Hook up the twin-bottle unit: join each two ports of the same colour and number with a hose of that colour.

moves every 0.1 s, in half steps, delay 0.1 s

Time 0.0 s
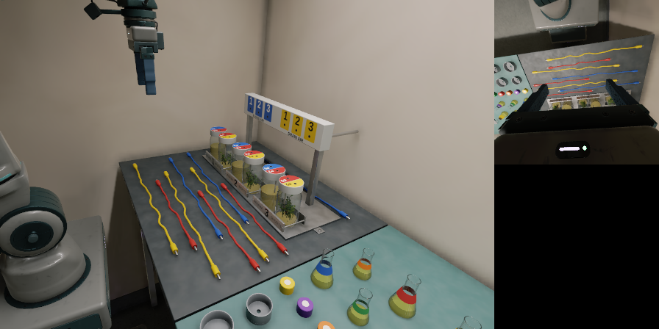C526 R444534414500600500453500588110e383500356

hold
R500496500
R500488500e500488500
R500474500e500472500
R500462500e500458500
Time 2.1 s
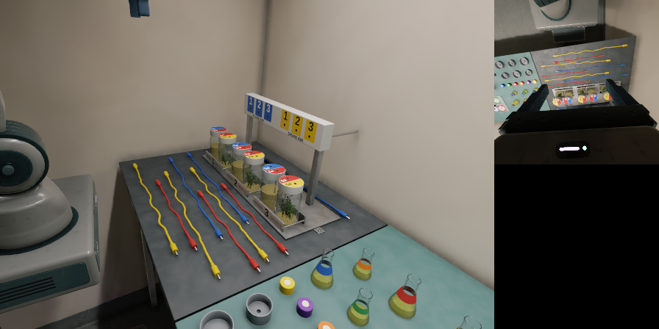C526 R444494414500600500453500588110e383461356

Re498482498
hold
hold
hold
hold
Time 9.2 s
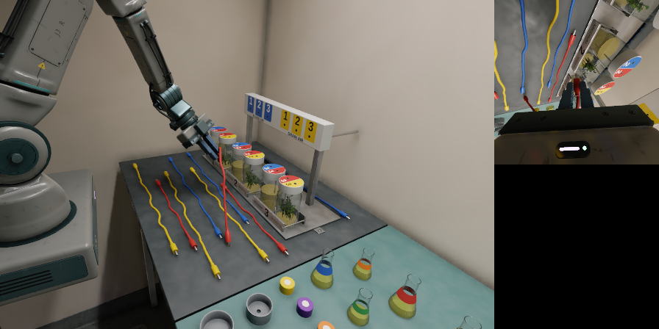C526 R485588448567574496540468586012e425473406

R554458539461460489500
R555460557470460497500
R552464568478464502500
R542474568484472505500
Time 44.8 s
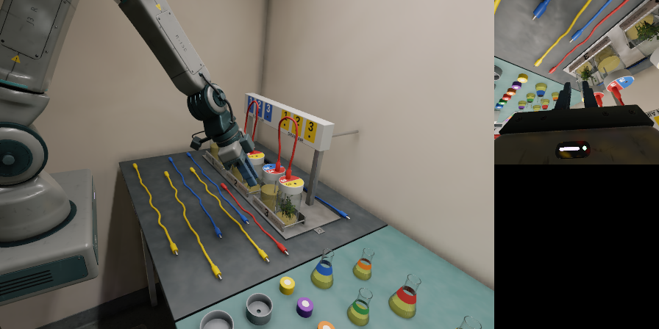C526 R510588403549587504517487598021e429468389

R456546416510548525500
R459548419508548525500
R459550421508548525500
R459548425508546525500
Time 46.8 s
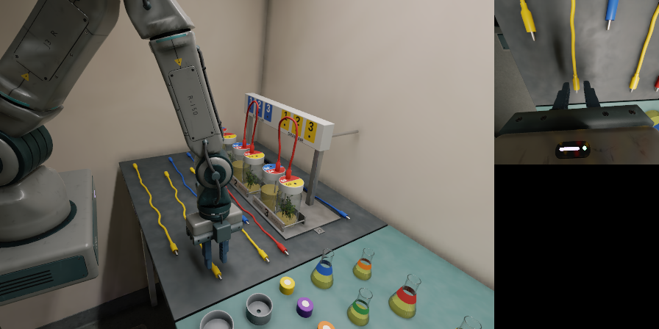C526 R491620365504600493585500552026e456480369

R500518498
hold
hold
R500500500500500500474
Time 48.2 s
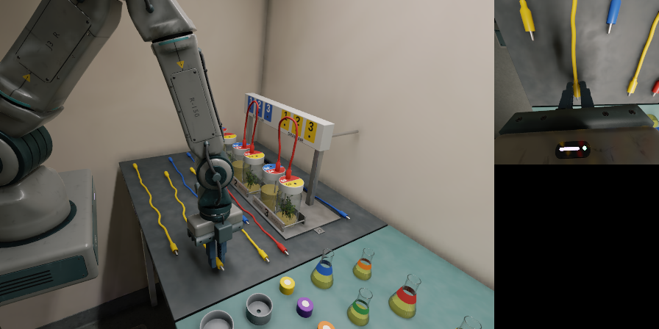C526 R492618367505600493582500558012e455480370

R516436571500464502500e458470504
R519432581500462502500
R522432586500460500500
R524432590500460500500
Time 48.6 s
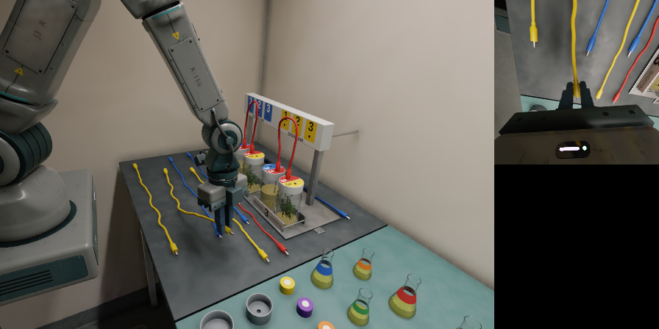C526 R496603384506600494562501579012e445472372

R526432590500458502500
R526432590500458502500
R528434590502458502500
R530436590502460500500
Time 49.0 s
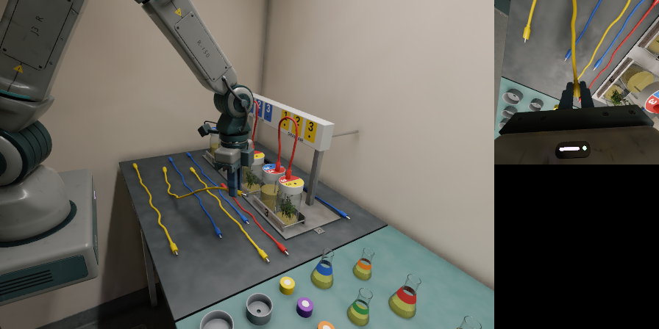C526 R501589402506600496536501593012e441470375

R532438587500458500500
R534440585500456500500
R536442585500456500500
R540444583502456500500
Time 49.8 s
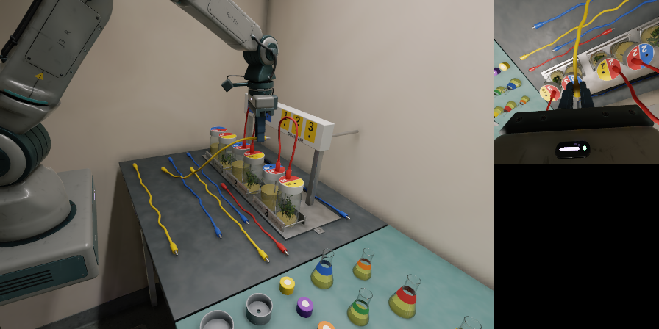C526 R516567434507600500477501597012e448475381

R566486558502458500500
R564502544502468500500
R559512533502478498500
R548516520502488498500
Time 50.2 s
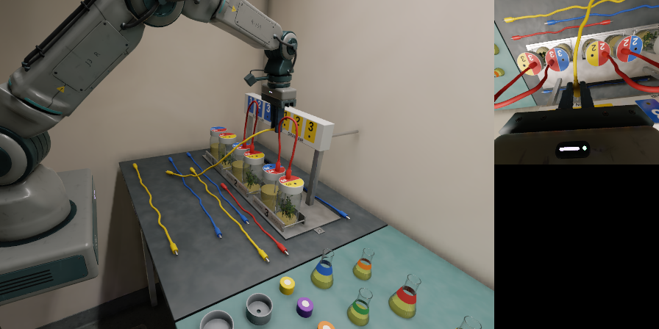C526 R530565447506600503451500587012e462489388

R533514513
R517508507500498500500
hold
hold
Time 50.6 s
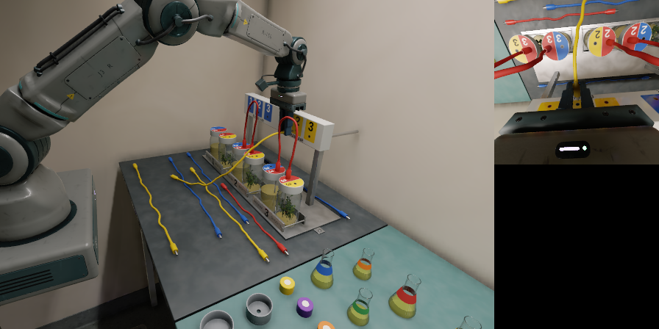C526 R535567448506600504449500586012e465493390

hold
R506500503
R512500505
R517500507
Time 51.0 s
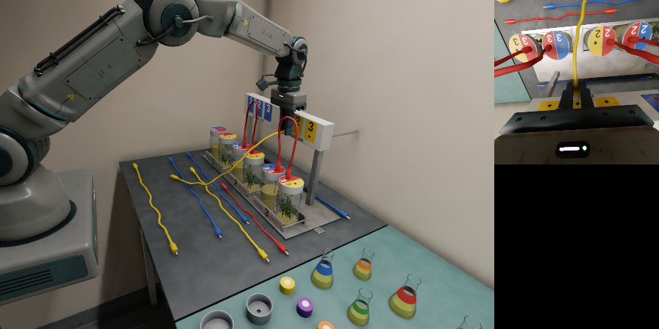C526 R535567449506600504449500586012e465494390

R515500507502500498500
R517500509
R517500511
R521500512502500496500
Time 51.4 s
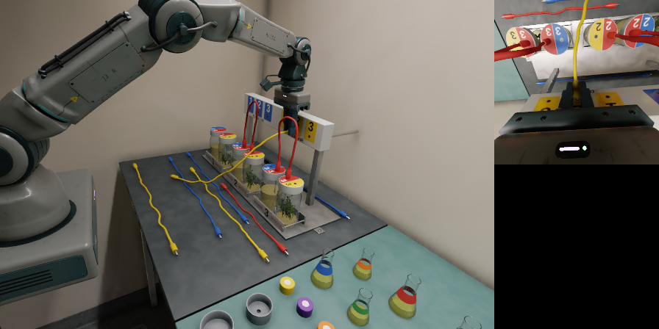C526 R538567450506600504449500586012e467498392

R523502514
hold
hold
hold
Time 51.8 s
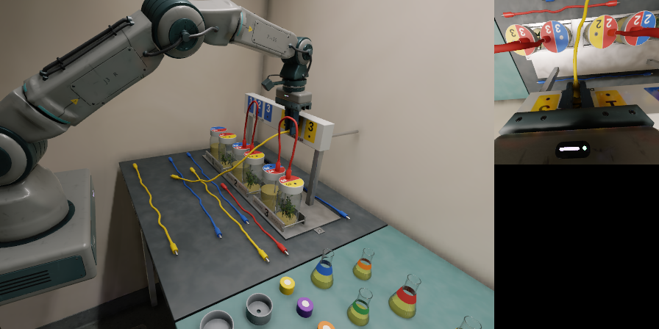C526 R539567450507600504449500586012e468499394

R525502514505500491500
R532502519507500489500
R536502521507500489500
R532502519507500489500
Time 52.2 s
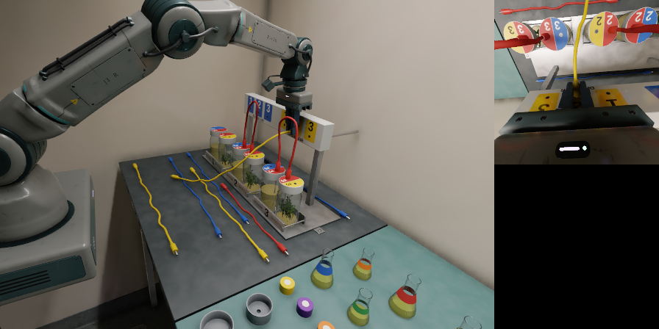C526 R540567451508600505449500586012e468500394

hold
hold
hold
R517502511502500498500
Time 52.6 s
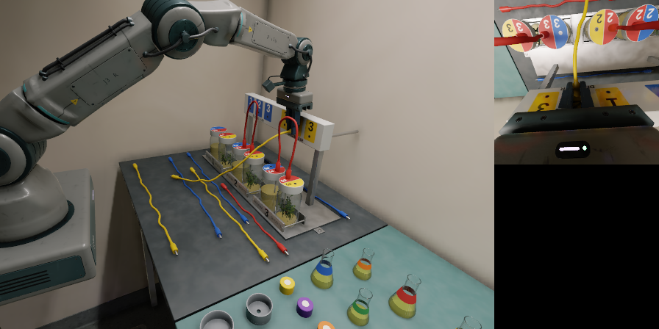C526 R540567451509599506449500586012e468500394

R509500505500500502500
R502500500498500502500
R498500498498500502500
R496500498
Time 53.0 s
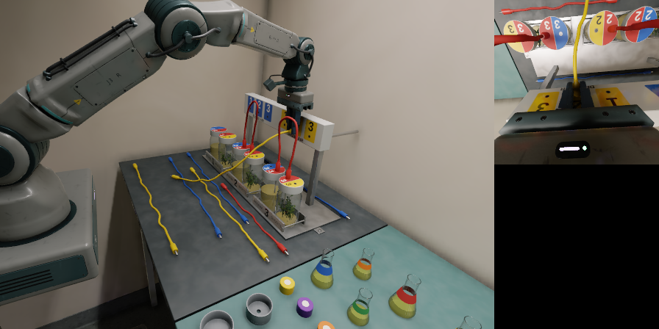C526 R540567451507600504449500586012e468499394

hold
hold
R498500500500500500510
R500500502500500500509
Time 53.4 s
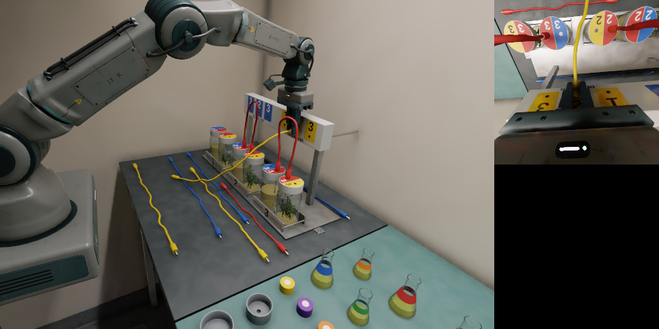C526 R540567451507600504449500586012e468499394

hold
hold
hold
hold
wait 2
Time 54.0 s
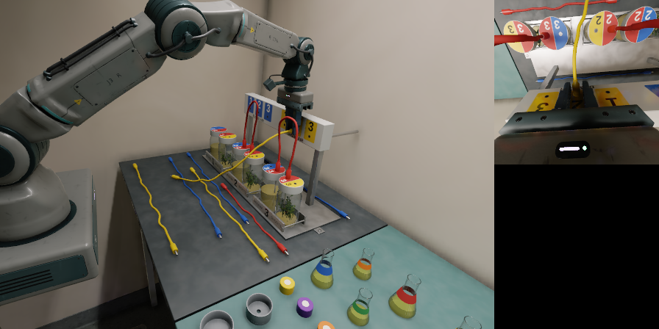C526 R540567452507600504449500586021e468500394

R500480500
R496462496
R477456486502506504500
R451464472507514509500
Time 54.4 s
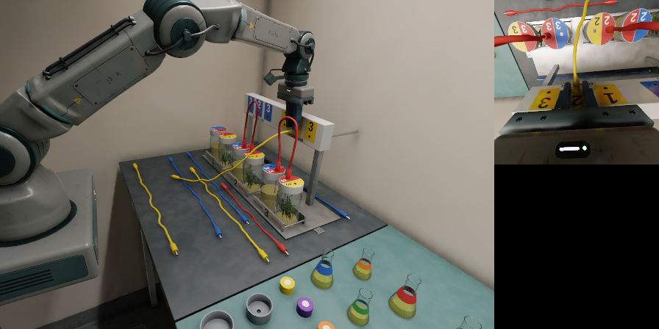C526 R540562451507600504449500586021e468499394

R424476463509522515500
R404490462510526517500e452430438
R393508469510528521500
R390520480510530523500
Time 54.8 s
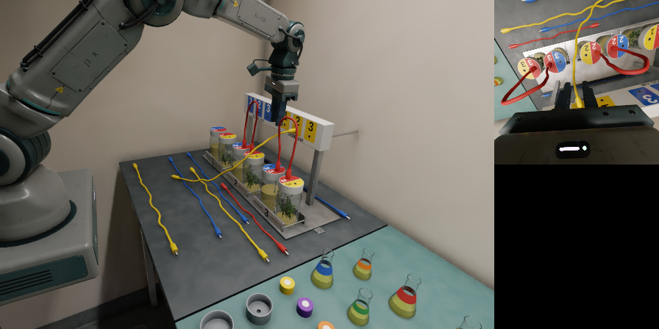C526 R523559444498599510464490593021e460486384

R391534492510532525500
R394544504510532525500
R399554515508532525500
R406558523508532525500
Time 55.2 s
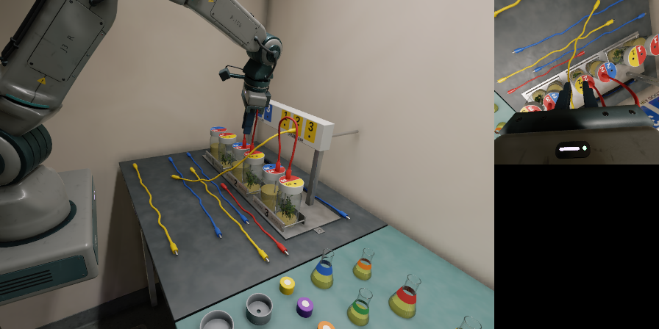C526 R499568443483597520491478597021e450476377

R408564530506530526500
R413568534506528526500
R415570538506528528500
R419572539506528526500
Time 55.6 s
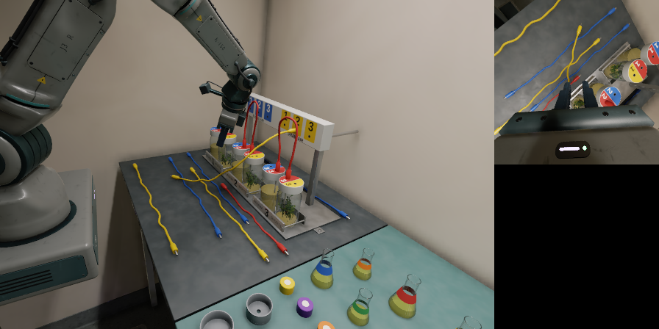C526 R483580449473592528512475596021e450477378

R419574539504526526500
R417576540504522524500
R419574537504520522500
R423570533504518520500
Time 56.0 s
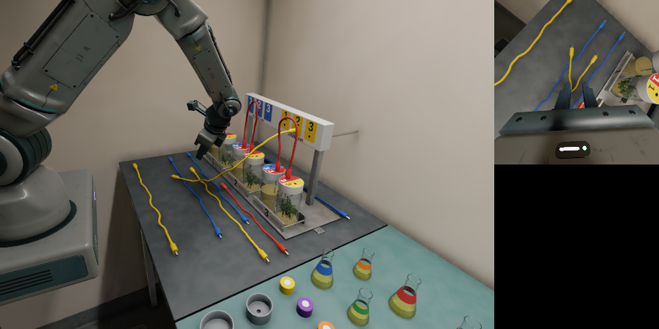C526 R466595457463585536534476591021e457482381

R430560526501514516500e539542513
R440552520501510512500
R455540512501506506500
R467528509500504504500
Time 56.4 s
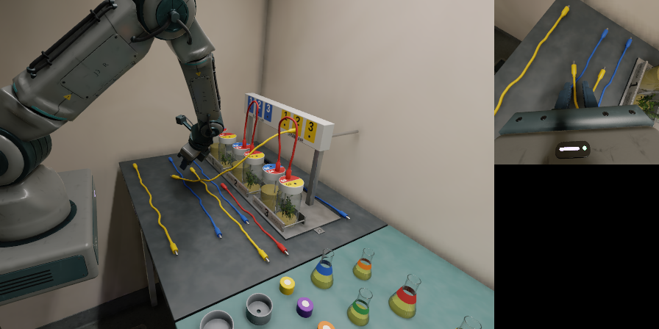C526 R452607462457581541544479587021e464491384

R482514506
hold
hold
hold
R496510504499500508505
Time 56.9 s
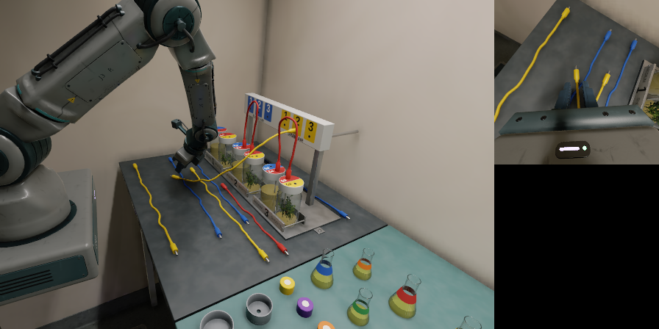C526 R449610463457580541546480587021e466493386

R493520511497500516500
R491532517496500522500
R488536519496498526500
R480540520496498522500
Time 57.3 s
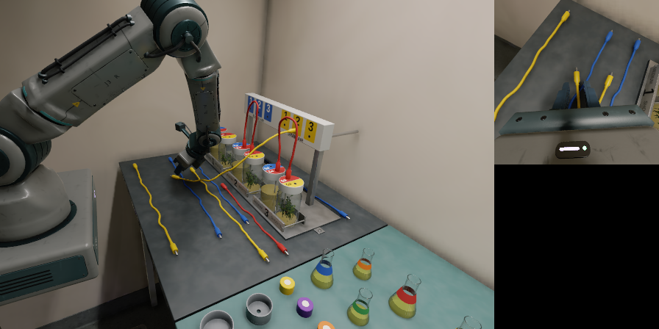C526 R448613465450577540547485587026e470499388

R478538520497500514500
R477530516
R483522512500500502500
hold
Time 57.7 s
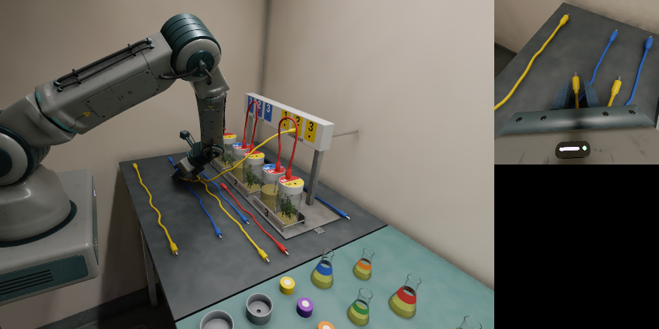C526 R444621469441571538548493587026e475509393

R496504502
hold
hold
R498504500
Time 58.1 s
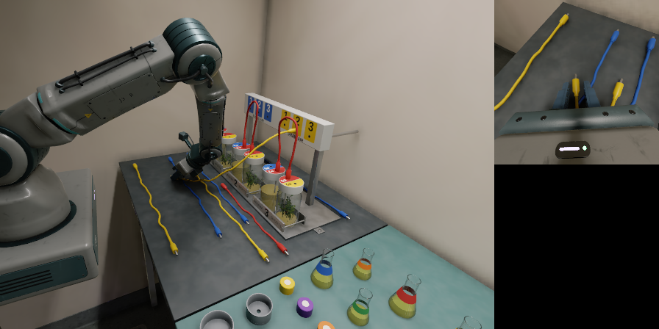C526 R443622470441571539548492587026e475511394

R498504500498500500474
hold
hold
hold
hold
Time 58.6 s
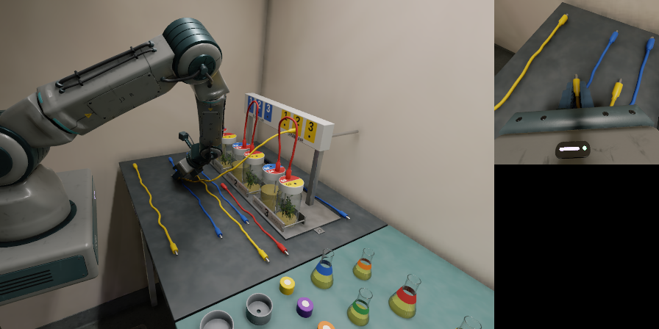C526 R443622470441571539548492587012e475511394

hold
R498492496500500498500
R502478496499498494500
R514464495499496484500
R527460492496494474500
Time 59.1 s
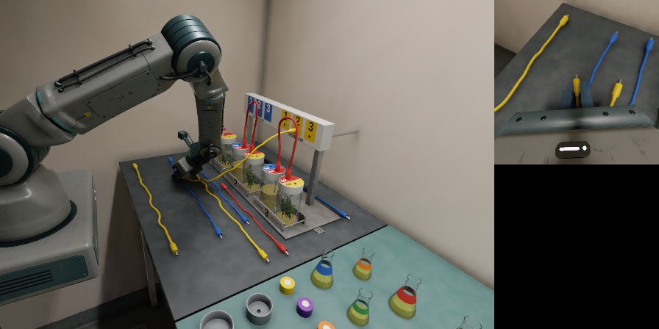C526 R443620469442572539548492587012e474508393

R545454484495492464500
R556450475494490458500
R565446468492488455500
R567446464492488453500
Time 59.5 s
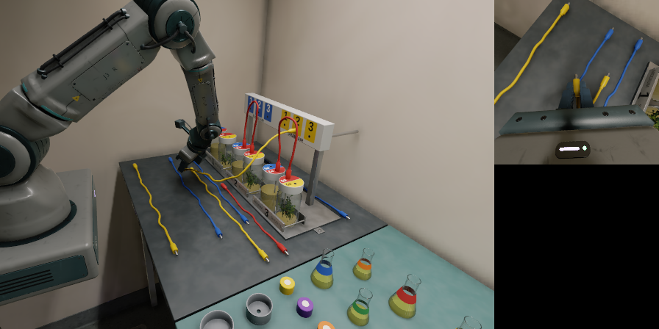C526 R451611466458584534540484590012e462493394

R571444461490488453500
R572446457490486451500
R574446455488486451500
R574448455488486451500
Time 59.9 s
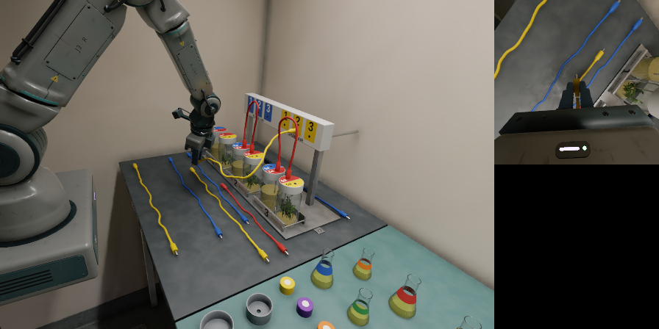C526 R467599458490596525523478595011e441475393

R574448457488486453500
R577450459486484453500
R579450463486484451500
R580454469485486449500
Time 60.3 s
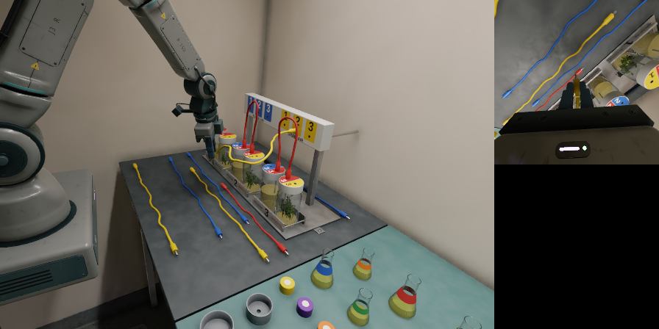C526 R481589450516597518509481598011e431470393

R582456479485486449500
R585460488486486451500
R585468502488486453500e460516564
R580476515490488457500
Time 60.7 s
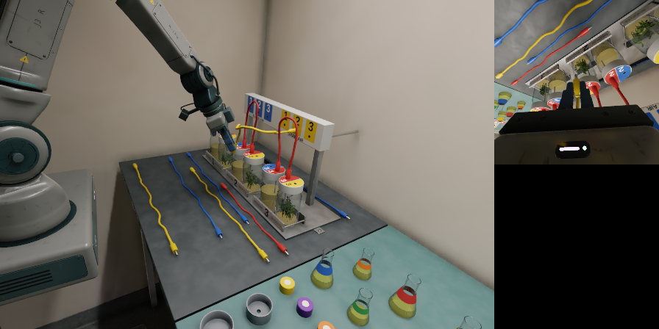C526 R498580445547587512493490599011e421468398

R569486528493490465500
R555494531494492472500
R536506525496496480500
R520514516497498490500
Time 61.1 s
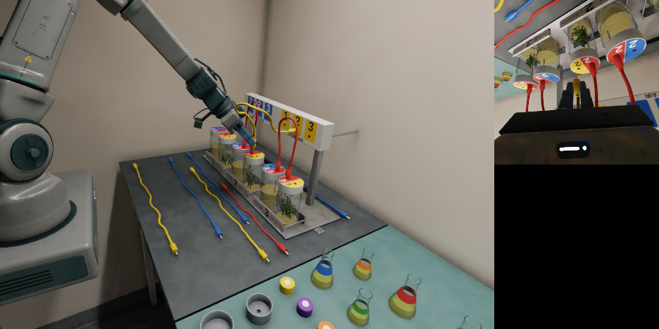C526 R512577450566574512484498599011e413475416

hold
R504504502500500498500
hold
R498502500
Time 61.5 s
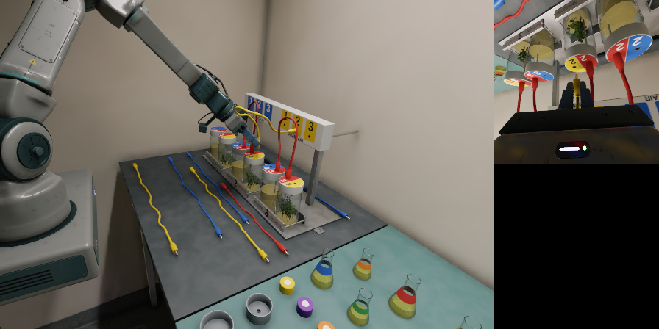C526 R514579452570571512483500599011e409481425

hold
hold
hold
hold
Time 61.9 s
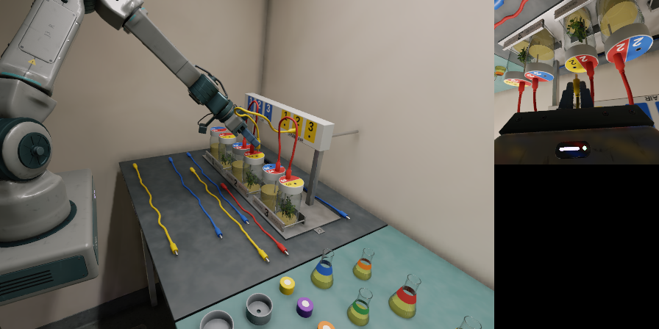C526 R514579452570570512483500599011e409481425

R500508498498500502500
R500518498496500504500
R500520498
R500520498
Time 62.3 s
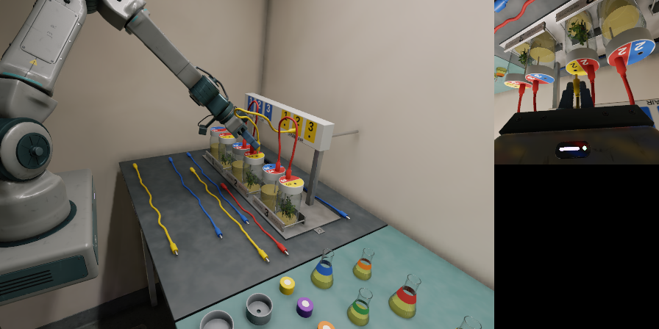C526 R514581451569572511483501599011e410481425

R498520500500500502500
R500520500
R500522500500500504500
R500522500498498504500
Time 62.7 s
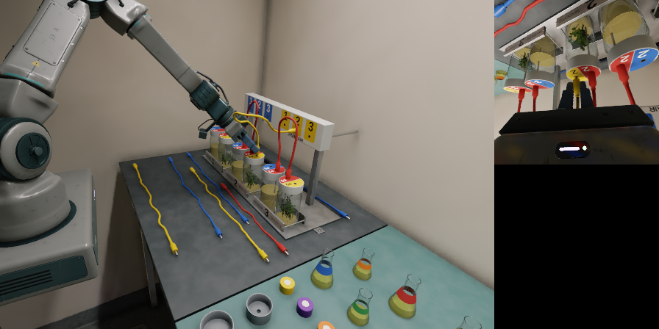C526 R514584451568572511484501599012e411484427

R500518500498498504500
hold
hold
R502530500499500508500
R502540500497500512500
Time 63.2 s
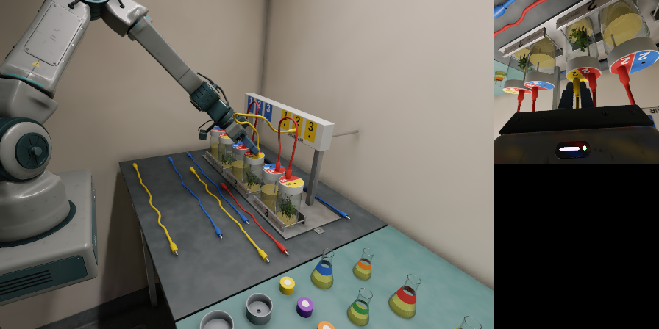C526 R514585451568572511483501599012e411484428

R502540500
R502538502497500510500
hold
hold
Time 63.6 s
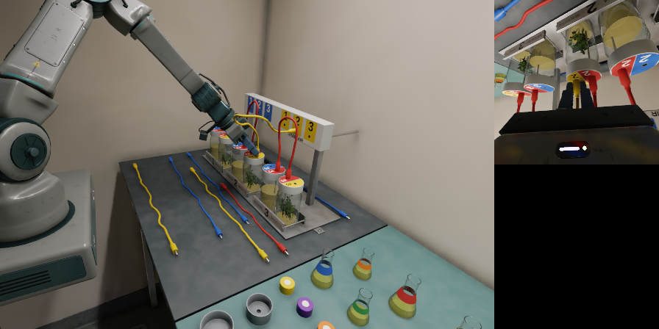C526 R514586451566574511483501599012e415483426

hold
R500524500498498502500
R500512500500498496500
R500502500499500494500
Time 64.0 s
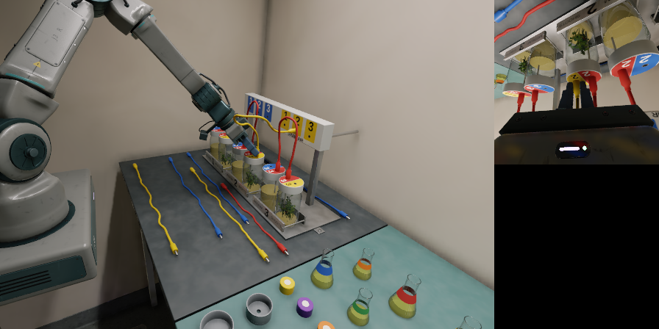C526 R514586451566574511483501599012e414483426

R498496500500500496500
R500494500502500498500
hold
hold
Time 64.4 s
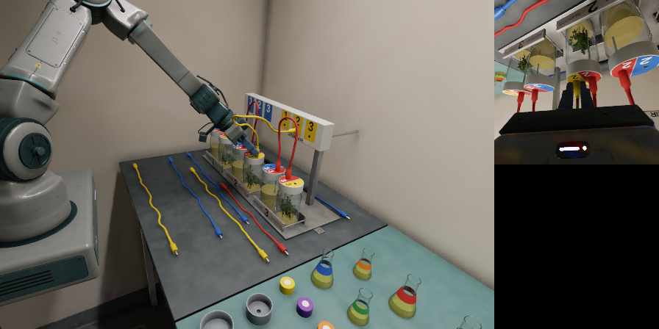C526 R514586451569572511483501599012e409486431

R500496500500500500510
R500500500500500500509
R500502500
hold
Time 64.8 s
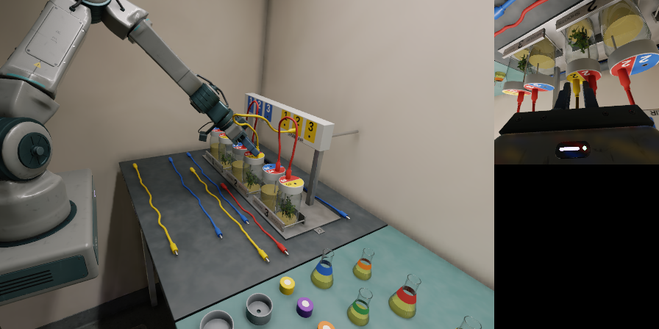C526 R514586451568572511483501599022e409486430

hold
hold
hold
hold
R482496496
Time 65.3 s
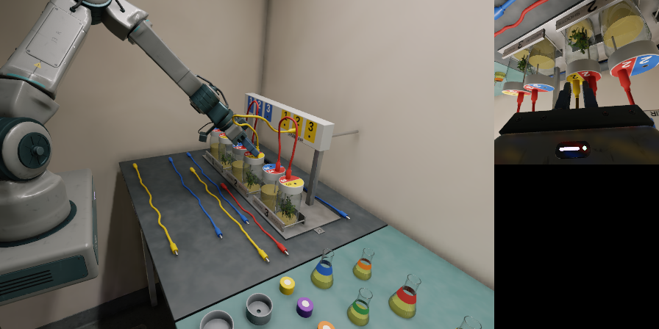C526 R514586451569572511483501599021e409486431

R461490493502500502500
R447488495511508507500
R447492495519520514500
R449506497528530522500
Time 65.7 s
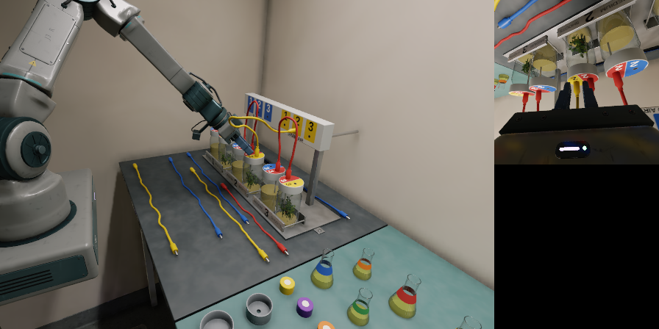C526 R507585451567573512485498599021e405483428

R452516498535534527500
R454528500537536531500
R460534502537538533500
R466542501537538535500
